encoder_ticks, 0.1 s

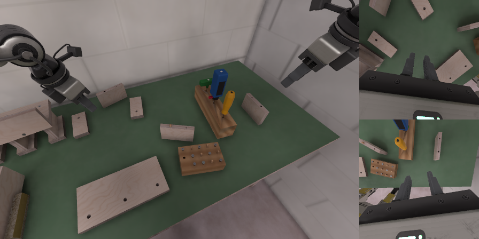R joints 110 68 -98 109 -83 80 6, 454 -289 304, 26 14 -96, 58 -82 4, 38. L joints 112 64 -121 109 -88 64 11, 454 287 202, 21 -10 -97, -54 -84 -3, 22. Torso joints 469. Base. Head 0 50. Camera 117 1 538, 64 1 -77, 1 -100 0
3299,2822,927,3289,1098,2963,2113,38,3325,2776,672,3292,1042,2772,2169,22,469,0,0,2048,2053,2617

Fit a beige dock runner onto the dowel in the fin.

3299,2823,928,3292,1097,2964,2120,38,3325,2776,672,3293,1041,2773,2171,22,469,-8,1,1983,2054,2616
